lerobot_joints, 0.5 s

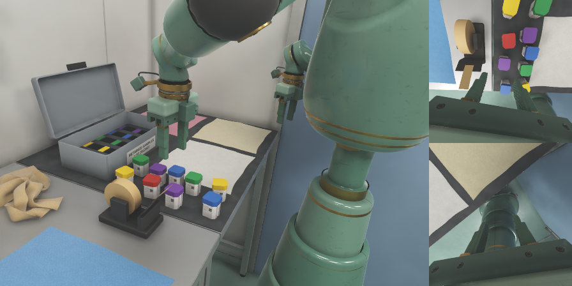R joints 1 4 -39 115 63 -146 99, 263 -68 130, 0 0 -100, 0 -100 0, 49. L joints -34 70 3 122 83 -86 69, 238 419 161, 0 -1 -100, 24 -97 1, 51. Torso joints 539. Base. Camera -233 776 455, 63 -65 -42, -69 -72 9
{"right_j1.pos": 1.1, "right_j2.pos": 4.2, "right_j3.pos": -38.6, "right_j4.pos": 114.6, "right_j5.pos": 62.7, "right_j6.pos": -146.4, "right_j7.pos": 99.0, "right_grip.pos": 45, "left_j1.pos": -33.6, "left_j2.pos": 70.5, "left_j3.pos": 3.4, "left_j4.pos": 122.2, "left_j5.pos": 83.1, "left_j6.pos": -86.4, "left_j7.pos": 69.2, "left_grip.pos": 46, "t1.pos": 538.7, "forward.pos": 0.0, "left.pos": 0.0, "turn_left.pos": 0.0}

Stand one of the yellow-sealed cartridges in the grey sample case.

{"right_j1.pos": 1.1, "right_j2.pos": 4.2, "right_j3.pos": -38.5, "right_j4.pos": 114.6, "right_j5.pos": 62.7, "right_j6.pos": -146.4, "right_j7.pos": 98.9, "right_grip.pos": 45, "left_j1.pos": -33.3, "left_j2.pos": 70.5, "left_j3.pos": 3.1, "left_j4.pos": 122.2, "left_j5.pos": 83.1, "left_j6.pos": -86.5, "left_j7.pos": 69.3, "left_grip.pos": 46, "t1.pos": 538.7, "forward.pos": 73.7, "left.pos": 20.7, "turn_left.pos": 0.2}
